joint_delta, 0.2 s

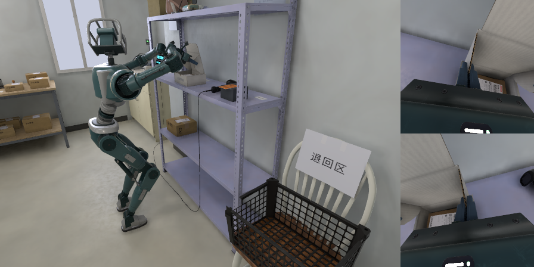R joints 117 35 -91 104 -122 80 74, 578 -126 1176, 86 -4 -51, -5 -100 0, 2. L joints 102 23 -73 100 -134 93 70, 581 64 1174, 87 2 -49, 3 -100 1, 2. Torso joints 332. Base. Camera -317 -1678 1406, 47 79 -40, 85 -52 -3

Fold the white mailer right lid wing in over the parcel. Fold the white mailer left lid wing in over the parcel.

R486513480562413500562498 L484513480559432494553498 B500500500
